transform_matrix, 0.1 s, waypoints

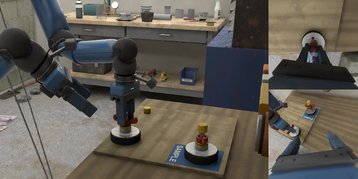R 478 -273 1018, 63 35 -69, 44 -89 -5, 94. L 520 -50 883, 0 0 -100, -36 -93 0, 32. Camera 781 -1081 1331, -21 93 -31, 98 22 0
right matrix: 0.638 0.445 0.629 0.478 0.278 -0.894 0.350 -0.273 0.718 -0.049 -0.694 1.018; gripper: 0.094
left matrix: 0.933 -0.360 0.000 0.520 -0.360 -0.933 -0.002 -0.050 0.001 0.002 -1.000 0.883; gripper: 0.032

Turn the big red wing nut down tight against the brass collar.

right matrix: 0.638 0.445 0.629 0.479 0.278 -0.894 0.350 -0.273 0.718 -0.049 -0.694 1.018
left matrix: 0.936 -0.352 0.000 0.520 -0.352 -0.936 -0.002 -0.050 0.001 0.002 -1.000 0.880; gripper: 0.072
